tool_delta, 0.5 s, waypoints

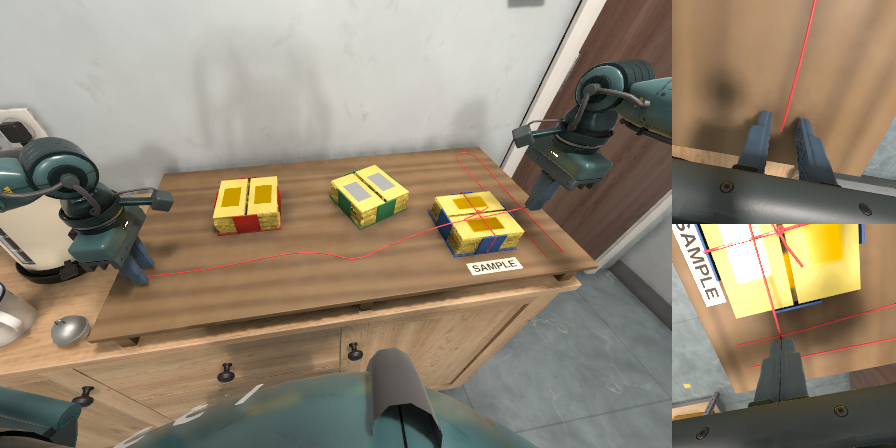R 375 346 402, 0 100 1, -15 -1 99, 0. L -338 403 290, -1 100 -1, 15 -1 -99, 24. Base. Head 10 45. Camera 1284, 0 71 71, 100 0 0

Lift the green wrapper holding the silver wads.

R500500500500500500501 L562493436501500517538 B500500500 E499500
